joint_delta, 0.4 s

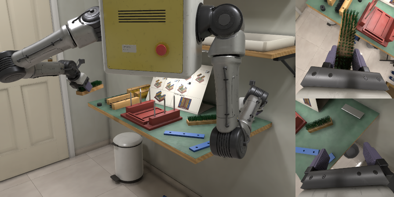R joints -17 5 15 123 35 -63 147, 398 -288 153, 72 26 -64, 34 -94 0, 94. L joints 125 128 -145 122 -121 39 -2, 313 512 222, 66 -9 -74, -15 -99 -1, 43. Torso joints 528. Base. Camera -930 -371 638, 87 37 -31, 38 -92 -3

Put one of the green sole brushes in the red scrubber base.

R501501500500500499501500 L373317485536366372735489 B500500500
